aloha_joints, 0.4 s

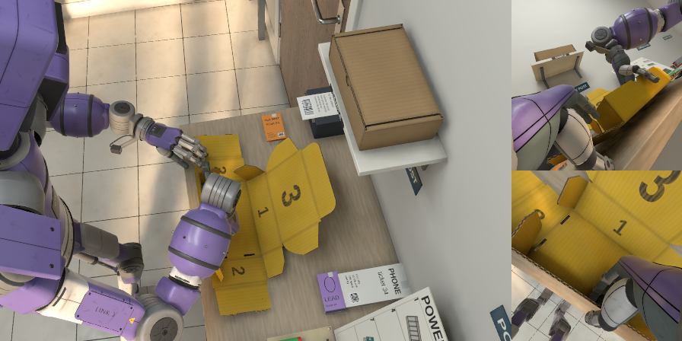R joints 49 18 -50 102 45 -112 56, 335 -32 54, -68 -1 -74, 74 2 -68, 16, tips 15 30 125, 21 61 125, 4 62 125, -13 59 122. L joints -21 25 4 114 124 -31 -106, 325 162 48, 59 -45 -67, -53 41 -75, 66, tips 14 -6 125, 21 -87 125, 4 -87 125, -12 -88 122. Torso joints 511. Base. Camera 392 -522 1214, 7 47 -88, 98 -18 -2
[-0.374, 0.429, 0.067, 1.983, 2.160, -0.548, -1.848, 0.69, 0.014, -0.006, 0.125, 0.021, -0.087, 0.125, 0.004, -0.087, 0.125, -0.012, -0.088, 0.122, 0.851, 0.318, -0.881, 1.782, 0.782, -1.948, 0.982, 0.17, 0.015, 0.030, 0.125, 0.021, 0.061, 0.125, 0.004, 0.062, 0.125, -0.013, 0.059, 0.122, 0.511, 0.000, 0.000, 0.000]

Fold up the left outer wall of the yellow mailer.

[-0.257, 0.468, 0.003, 1.926, 2.133, -0.523, -1.790, 0.69, 0.015, -0.007, 0.125, 0.021, -0.087, 0.125, 0.004, -0.087, 0.125, -0.012, -0.088, 0.122, 0.907, 0.317, -0.902, 1.726, 0.872, -1.957, 0.994, 0.16, 0.015, 0.032, 0.125, 0.021, 0.061, 0.125, 0.004, 0.062, 0.125, -0.013, 0.057, 0.121, 0.511, 0.000, 0.000, 0.000]
